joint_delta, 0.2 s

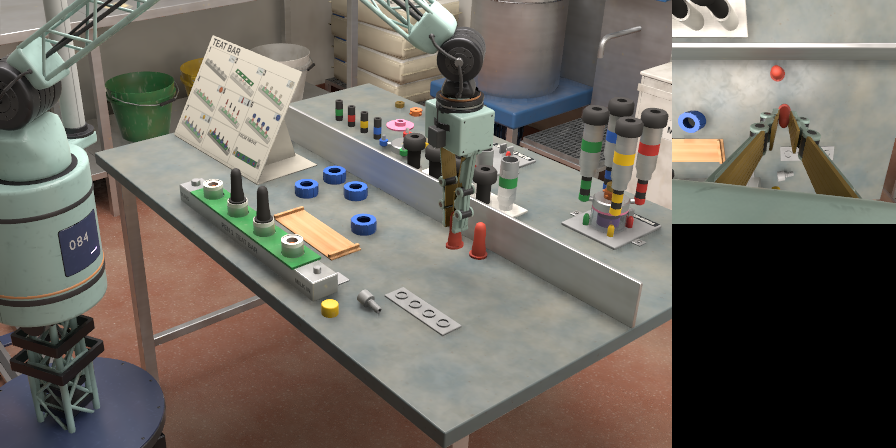R joints -12 50 78 0 51 -41, 946 189 127, 3 1 -100, 79 -61 2, 20. Torso joints 123. Base. Camera 1355 -1316 939, -36 80 -47, 91 41 0

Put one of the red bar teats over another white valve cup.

R511451592502474497499
